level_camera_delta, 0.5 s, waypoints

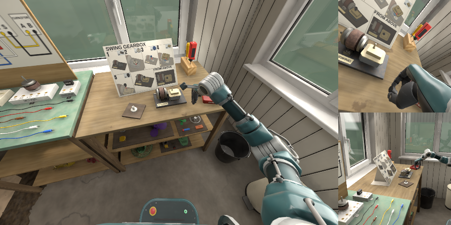R 138 461 484, -3 100 4, -1 -4 100, 7, tips 15 31 124, 16 60 125, 7 45 63, -11 43 56, -22 42 51. Base. Camera 1273, 0 76 65, 100 0 0

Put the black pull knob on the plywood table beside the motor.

R496520498499494497493t501511497i502490497m500500500r500500500l501499501 B500500500
